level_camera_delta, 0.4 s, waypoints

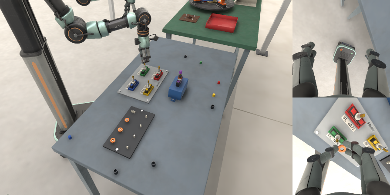R -17 583 895, 0 100 -2, 38 -2 -92, 12, tips 0 -15 145, 12 13 146, -12 16 146. L -109 519 1372, 0 100 0, 50 0 -86, 126, tips 0 75 145, 12 -74 147, -12 -74 147. Base. Camera 1512, 0 70 71, 100 0 0

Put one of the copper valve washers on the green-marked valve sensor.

R503500517500495499488t500504499i500498500m500494498 L500500500 B500500500
